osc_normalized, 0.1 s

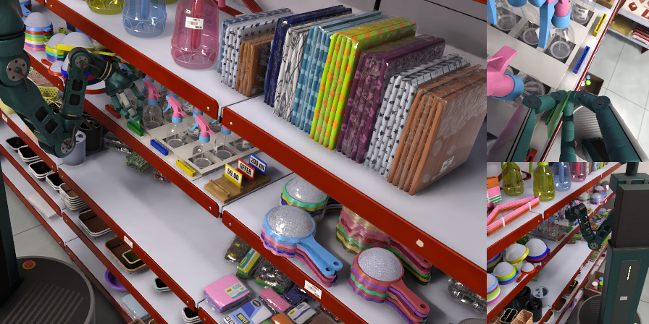R 329 279 434, 57 -13 -81, -49 -84 -21, 2, tips 0 -11 153, 7 4 152, -7 4 151. Base. Camera 940 -1126 1315, -14 82 -56, 96 25 12

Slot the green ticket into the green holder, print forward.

[0.004, 0.003, -0.014, -0.006, 0.007, 0.004, 1.00, 0.000, 0.000, 0.000, 0.000, 0.000, 0.000, 0.000, 0.000, 0.000, 0.000, 0.000, 0.000]
